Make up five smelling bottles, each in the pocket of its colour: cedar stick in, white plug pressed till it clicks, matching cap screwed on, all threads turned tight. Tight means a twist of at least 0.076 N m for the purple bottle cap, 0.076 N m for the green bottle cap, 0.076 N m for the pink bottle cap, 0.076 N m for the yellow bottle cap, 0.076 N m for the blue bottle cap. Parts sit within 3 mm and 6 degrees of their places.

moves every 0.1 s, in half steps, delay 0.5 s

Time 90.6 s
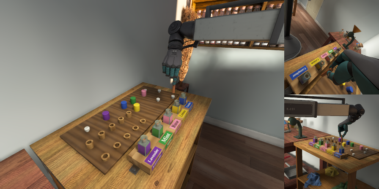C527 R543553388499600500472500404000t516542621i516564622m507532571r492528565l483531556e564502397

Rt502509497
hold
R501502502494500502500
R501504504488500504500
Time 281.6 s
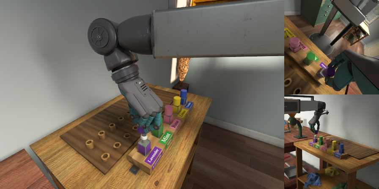C527 R502559321482598509587520454023t515526622i524564623m506563623r492529564l483531557e509503321

R501502502498500497500
R498506501497500492500
R498512501
R498516501499502496500t501510498i499495499
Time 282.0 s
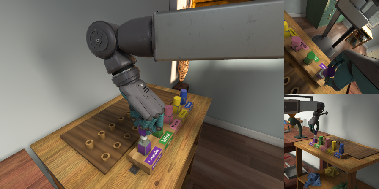C527 R502560320483598509589520458024t515525622i524564623m506564623r492529564l483531557e509504319

R501518502
R501520502500500500500t501511497
R501520502
R500516503
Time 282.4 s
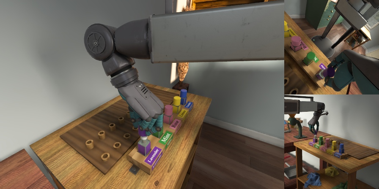C527 R502561320486599508589516458024t515525622i524563623m506563623r492529564l483531557e507506320

Rt501511497i499494499m500496498
hold
Rt501512497
R501502502
